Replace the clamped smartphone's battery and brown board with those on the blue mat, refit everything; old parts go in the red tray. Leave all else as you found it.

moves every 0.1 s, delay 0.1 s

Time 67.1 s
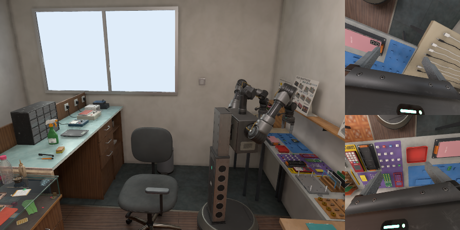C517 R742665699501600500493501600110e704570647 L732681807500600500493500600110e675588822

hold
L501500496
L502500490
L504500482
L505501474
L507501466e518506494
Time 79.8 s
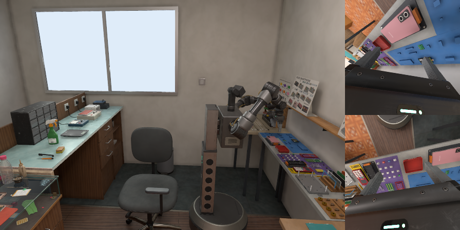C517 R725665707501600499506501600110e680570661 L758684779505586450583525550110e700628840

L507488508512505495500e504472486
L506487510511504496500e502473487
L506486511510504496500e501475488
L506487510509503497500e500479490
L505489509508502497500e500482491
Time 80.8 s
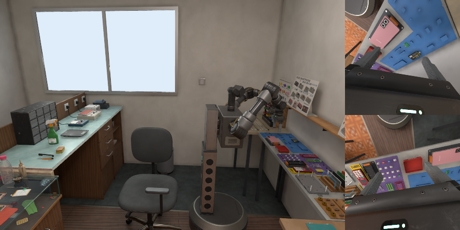C517 R725665707501600499506501600110e680570661 L764673788511596476590501544110e701609831

L500499501
hold
hold
hold
L498504497501502500478
L496509493502504501500e502498496
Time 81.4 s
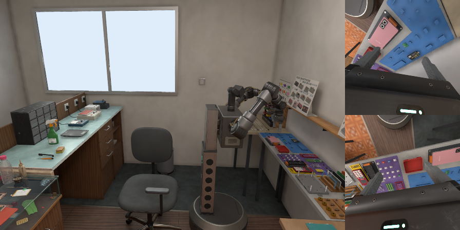C517 R725665707501600499506501600110e680570661 L763673788511597477590500544106e701609831

L493516488503507501500e503495493
L490520485504510501500e504494491
L486526481506512502500e507496487
L484531478507514502500e512501484
L483536476507515502500e515507483
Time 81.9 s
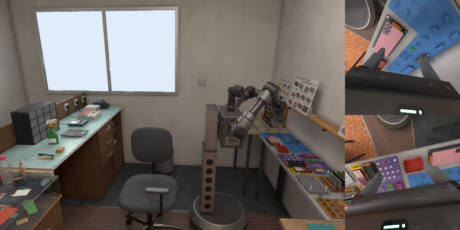C517 R725665707501600499506501600110e680570661 L758685780505599484596500526088e704607825

L483536475507516501500
L482535476508516501500
L484532477507515501500
L486528480506512500500
L489522485505510500500
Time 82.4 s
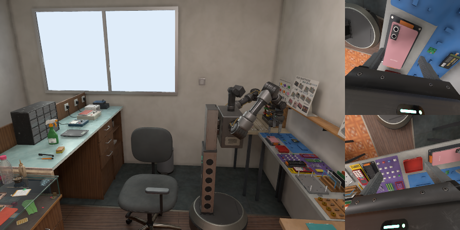C517 R725665707501600499506501600110e680570661 L750701769500600496600500502088e711611817

L492515490503507500500
L495510493502504500500
L497505497501502500500
hold
hold
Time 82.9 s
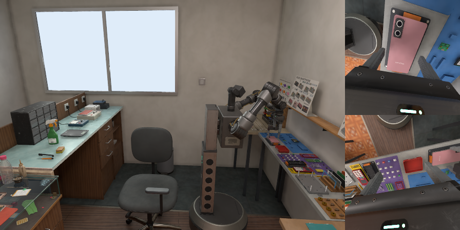C517 R725665707501600499506501600110e680570661 L747707765500600500600500492088e715614811

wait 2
L501507500
L501514500500501500500
L501515501
L501510501
hold
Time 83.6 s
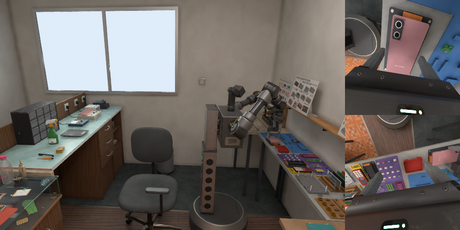C517 R725665707501600499506501600110e680570661 L747711765500600500600500491088e716617811

L500501499
hold
L500500499500500499460
L500500500500500499460
L500499500500500500460
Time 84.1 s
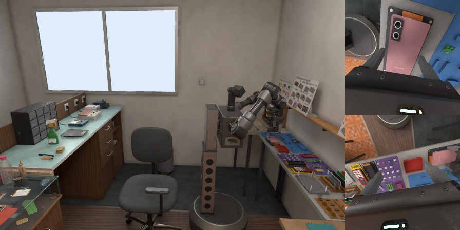C517 R725665707501600499506501600110e680570661 L748713765500600500600500492081e716618811

L500499500500500500460
L500499500500500500490
L500499500500500500490
L500499500500500500490
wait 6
L500498501
hold
hold
L500497501
L500495501
L500494501
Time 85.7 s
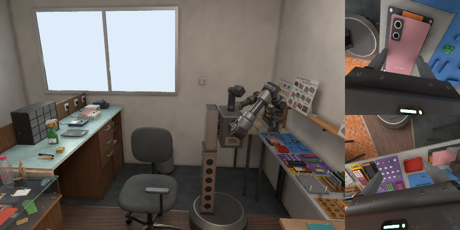C517 R725665707501600499506501600110e680570661 L748713765501600500600499492075e716618811

L500494500
L500496500
L500496500
L499494500
L499492500
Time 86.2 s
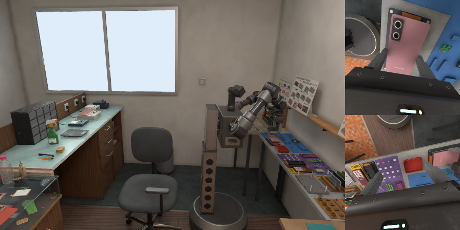C517 R725665707501600499506501600110e680570661 L748710765501600500600499492075e716616812

L499493500
L500497500
hold
hold
hold
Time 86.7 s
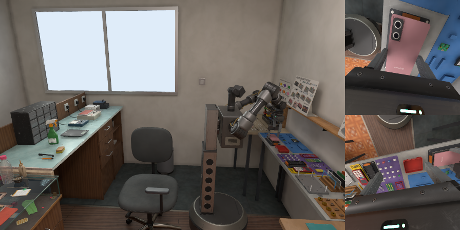C517 R725665707501600499506501600110e680570661 L748708765500600500600500492075e715615812

hold
hold
hold
L500501500
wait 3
L501499506
L503499513
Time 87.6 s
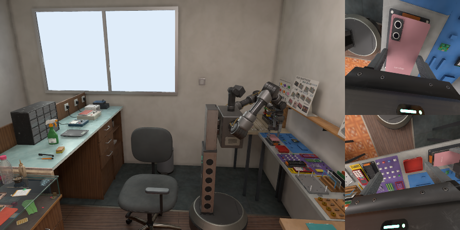C517 R725665707501600499506501600110e680570661 L748708765500600500600500491075e715615812

L506500523
L508501531
L511500539
L512500545
L513500550
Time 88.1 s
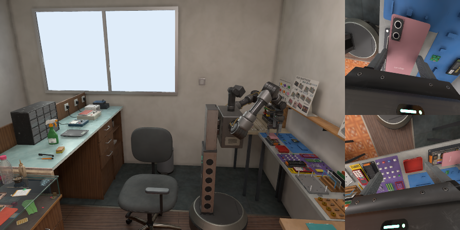C517 R725665707501600499506501600110e680570661 L752708780500600500600500491075e710617822

L513501551e487502521
L513504550e489502517
L512507543
L509513531
L506518519e500520509
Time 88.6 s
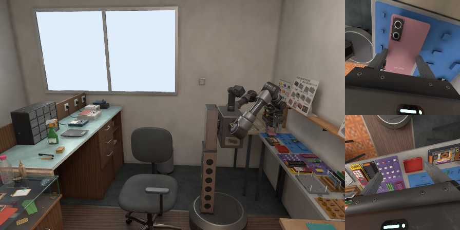C517 R725665708501600499506501600110e680570661 L757710803500600500600500492075e706618830

L502517509e501519507
L500512503e500510504
L500507500500500499500
L500504499
L500502499
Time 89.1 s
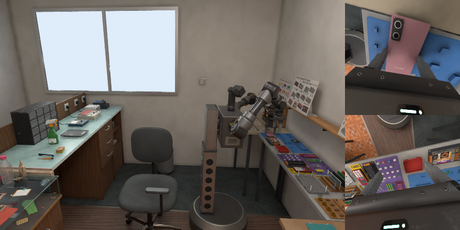C517 R725665707501600499506501600110e680570661 L759717809501600500600499492075e706625832

L500501499500500500511
hold
hold
hold
hold
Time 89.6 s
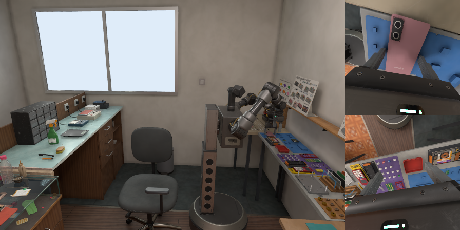C517 R725665707501600499506501600110e680570661 L759718808501600500600499492086e706625832

hold
R501501497500505500460 L500493500
R502502494500510500460 L500486500
R503503490500517499460 L499477499500501500500
R504505486500523499460 L497472497500504500500
R506506483499530499460 L494470494500509500500
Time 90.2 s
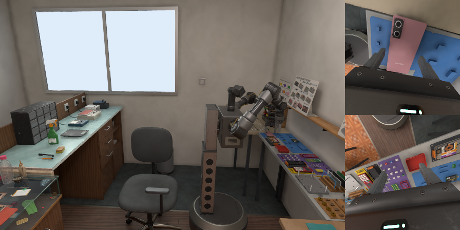C517 R726666705501600499524500597077e681571659 L759711808501600500600499490086e706623832

R507507480499535499460 L491474491500514501460
R508507479499537499460 L490481488500518501460
R508508478499538499469 L489486487500520500460e495486499
R508508479499538500500 L489489486500520500460
R508508479499539500500 L488490487500520500467
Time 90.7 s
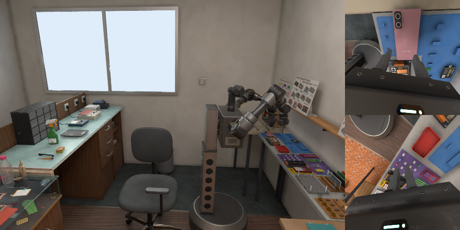C517 R730670693501600497581501558013e688575650 L754700802501600500591499459046e702613832

R508507478498539500500 L488490487500520501500
R508508478498539499500 L488490487500519501500
R508508479498539499500e507508488 L488490487500519500500
R507508479498538500500 L488490487500520500500
R507507479498538501500 L488490487500520500500
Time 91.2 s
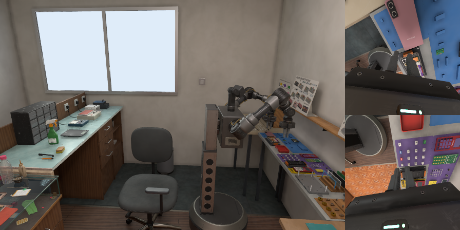C517 R734674683500600494600500498013e692579644 L748695796501600500574499433022e701610832

R508508478499538500500e515518479 L488490487500520500500
R508508478499539500500 L489490487500520500500
R508508478499539501500 L489490486500519501500e497488495
R508507478498538501500 L488490487500519501500
R508508479498538501500 L488489488500520500500
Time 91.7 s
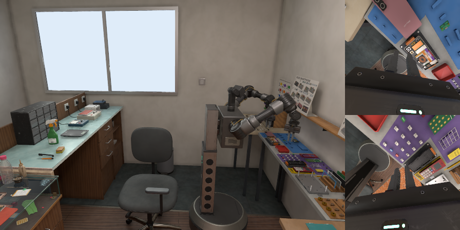C517 R739679671494600495570501429013e698588633 L741689788500600500542500409022e699604830

R507507479499538501500 L488490488500520500500
R507508479499538501500 L488490487500519500500
R508508478499538501500 L489491487500519500500
R508508478499538502500 L489491488500518500500
R508507479500538502500 L491492490500515501500
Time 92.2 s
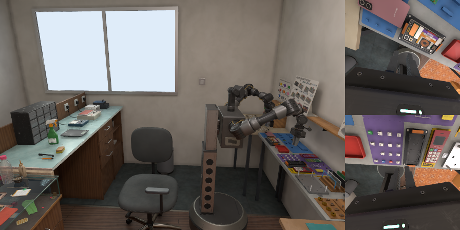C517 R743682661490600499516500401013e701594625 L736685783500600500511500401022e697600829

R508507479500539501500 L492493492500512501500
R508508479500538501500e500512479 L495495494500509500500
R507508478500538501500e498509481 L496497496500506500500
R507508479500538501500e497510480 L498499498500503500500
R507508479500539501500
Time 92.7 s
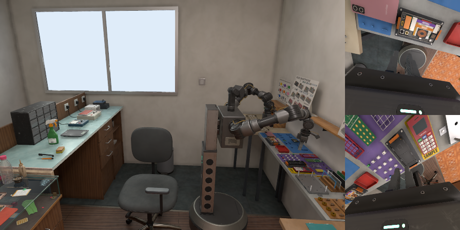C517 R747686650490599507448500414013e702601614 L733682779500600500494500400022e697598827

R508508478501539501500
R508508477501539501500
R508507478501538501500
R508507479501539501500
R508507479501539501500
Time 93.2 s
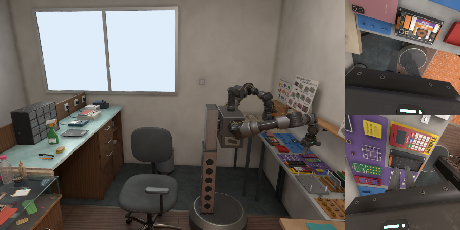C517 R751690639496599514405500468013e700609602 L733682779500600500493500400022e697598827

R508508479501539500500e492510481
R507508479501538500500e492510482
R507508478501538500500
R507508478501538500500
R508507479501538500500
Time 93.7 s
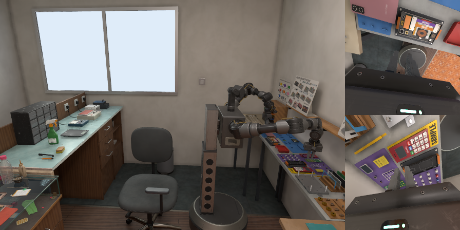C517 R755694627506599516407500537013e696616592 L733682779500600500493500400022e697598827

R508507479500538500500
R508508479500539499500
R507508479500539499500e495508491
R507508479501538499500e497506494
R508507479500537499500e498503497
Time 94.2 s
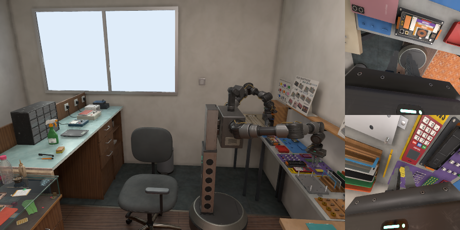C517 R760699615517598508459500591013e693622585 L733682779500600500493500400022e697598827

R507507480500536499500e500504499
R506508484500530499500e502506500
R505510487500525499500e502503501
R503512492500516499500e502500502
R501512496500507500500e502501502
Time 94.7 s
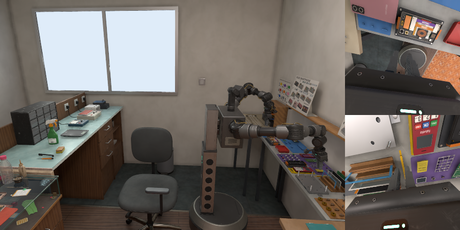C517 R763703608521598499506500600013e693624585 L733682779500600500493500400022e697598827

R500507499500502500500
hold
R500500500
hold
R500501500
R500507500
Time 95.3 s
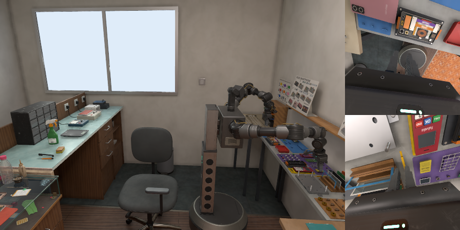C517 R763706607521598498509500600013e694624585 L733682779500600500493500400022e697598827

R501513500
R502520500
R503524501500499500500
R502523501
R501518501
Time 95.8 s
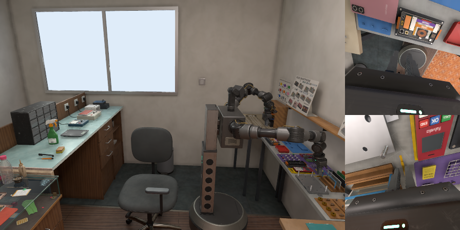C517 R764716607520598499509500600013e696631586 L733682779500600500493500400022e697598827

R500512501
R500507500
hold
R500503500
R500503500500500500487
hold
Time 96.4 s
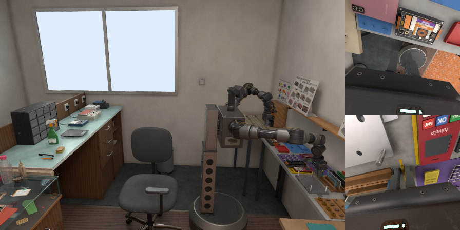C517 R764719607521598498509500600014e696632586 L733682779500600500493500400022e697598827

hold
hold
R501503503
L500500501
hold
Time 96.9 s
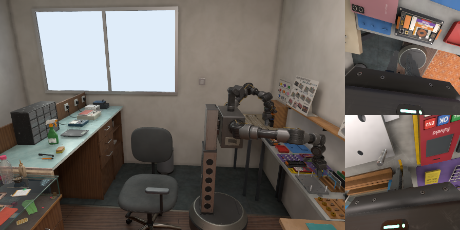C517 R764719607521598498509500600006e696632586 L733682779500600500493500400022e697598827

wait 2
R501499501
R501494502
R501484501 L501500500
R499473500500499500500e497482501
R497463500e495475501
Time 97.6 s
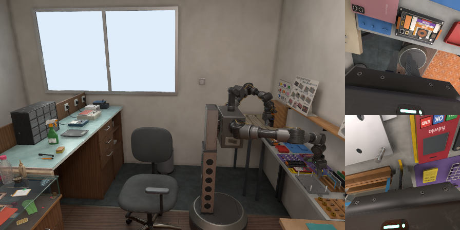C517 R765716608521598499508500600006e696631586 L733682779500600500493500400022e697598827

R495456502500496501500
R487458507500486502500 L500500499
R477465513500474503500
R469475517499467504500
R466482518499463505500e488481496
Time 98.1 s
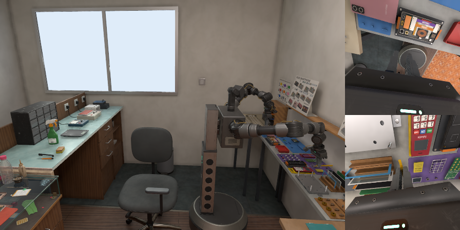C517 R758695611518598503483500599006e689617584 L733682779500600500493500400022e697598827

R464487519498461506500e488476500
R465488520498461505500e489476502 L500500501
R464488520497461504500
R464488519496462504500
R465488519496462504500
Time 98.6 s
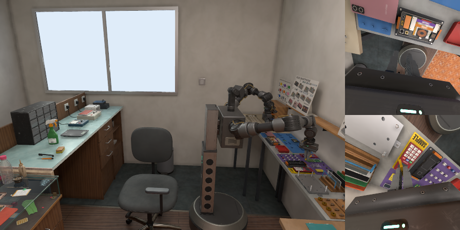C517 R741689620507600506429501570006e685608583 L733682779500600500493500400022e697598827

R467489518496464503500
R472490516497469502500
R477492513497475502500e496487505
R483494509498481501500e497488506
R489497506498488501500
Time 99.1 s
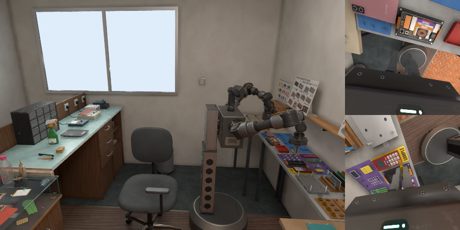C517 R726683628501600501402500519006e682601585 L733682779500600500493500400022e697598827

R495498503499494500500
R498500501500498500500
hold
hold
R501500500
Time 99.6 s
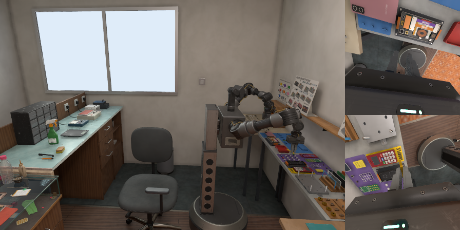C517 R723682630500600500400500507006e681599586 L733682779500600500493500400022e697598827

hold
hold
hold
B501500503
B502500512
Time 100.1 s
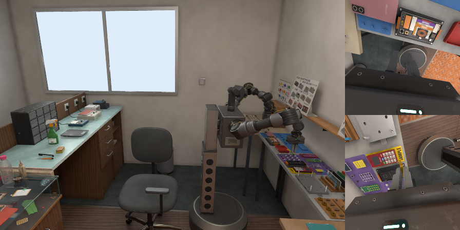C517 R723682630500600500400500508006e681599586 L733682779500600500493500400022e697598827

B505500524
R501499502 B507500537
R502499502 L500501503 B510500548
B511501558
R500500501 B513501567
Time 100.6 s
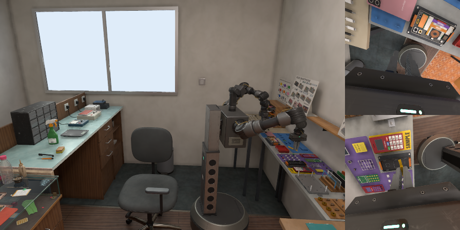C517 R736682644500600500400500496006e696599594 L727682794500600500505500400022e688598835

B515501573
R500500501 B516501576
R501500501 L500500501 B516501578
R500500501 B516501579
B515501578
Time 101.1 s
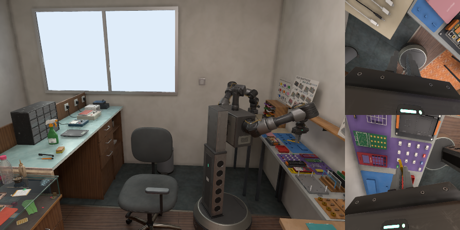C517 R760682686500600500406500466006e739599629 L706682826500600500535500406022e653598855

B514501571
B513501566
B512501556
R500500498 L501500499 B509501547
B507501535
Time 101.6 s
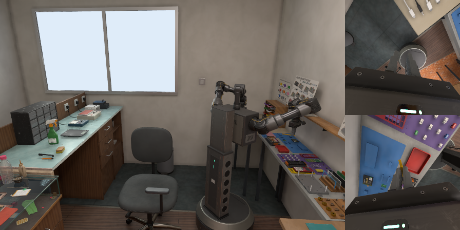C517 R768682718500600500415500447006e759599656 L686682844500600500554500416022e630598860

B505500523
R500499498 L500499498
L502499498
R500500498
L500499499
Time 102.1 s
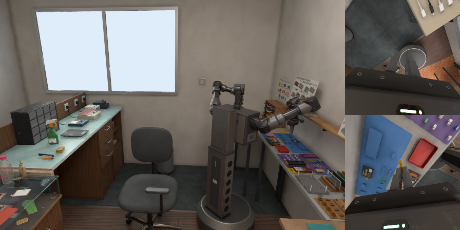C517 R769682726500600500419500442006e765599666 L681682847500600500559500419022e622598861

hold
hold
hold
hold
R497500504502496500500
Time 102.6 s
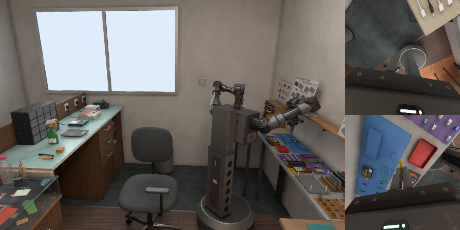C517 R769682726500600500419500442006e765599666 L681682848500600500559500419022e622598861

R493500509504490501500
R489500516506483502500
R485499521509478503500
R481499527511472504500
R478499531512468506500
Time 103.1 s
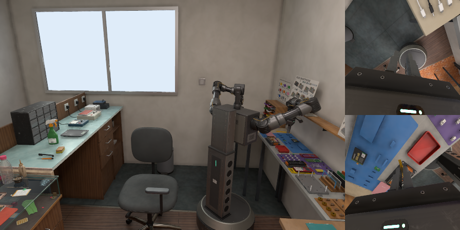C517 R763682734496599510437505423006e765600666 L681682847500600500559500419022e622598861

R476500535512465509500e505507513
R475500536511464511500
R475500536510464512500
R475500537509464513500
R474499537506464515500
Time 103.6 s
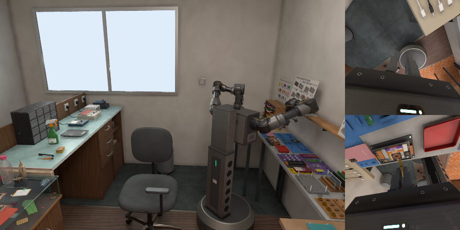C517 R750682752469593517494515401006e768604674 L681682847500600500559500419022e622598861

R474501536504465515500
R476509533502468513500
R481519527501475510500
R489529516500485506500
R496535506500494503500e500518520
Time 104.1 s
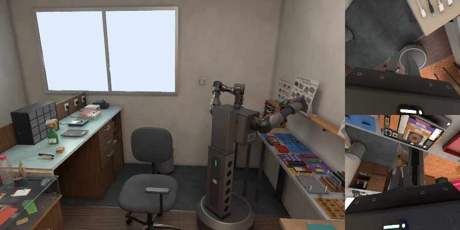C517 R738689769444583494543523413006e764610709 L681682848500600500559500419022e622598861

R500536500
R500533498
R500525499
R500517500
R500509500
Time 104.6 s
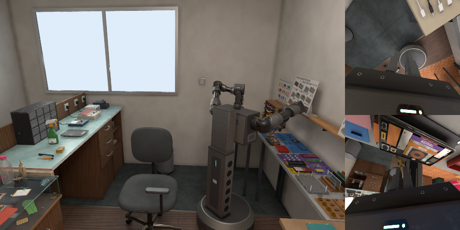C517 R738704768443582494543524413006e765618712 L681682847500600500559500419022e622598861

hold
hold
hold
R500506503500499500500
R500512505500498499500
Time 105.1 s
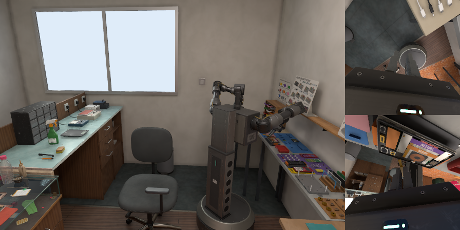C517 R738706769443582494544524413006e766620713 L681682847500600500559500419022e622598861

R500512504500498499500
R501508502
R502504500
R503502499
R503500500
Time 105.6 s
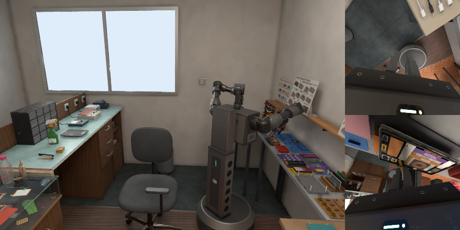C517 R739710770444583493546524414006e765622715 L681682847500600500559500419022e622598861

R503500500
R502499500
R501498500
R501497500
R500497499
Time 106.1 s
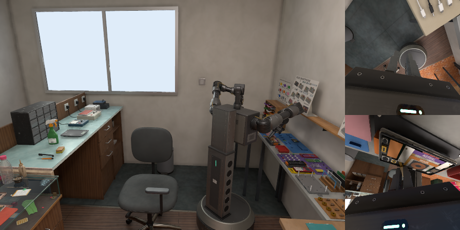C517 R740709770444583493546523414006e765622715 L681682847500600500559500419022e622598861

hold
R500499500
hold
hold
hold
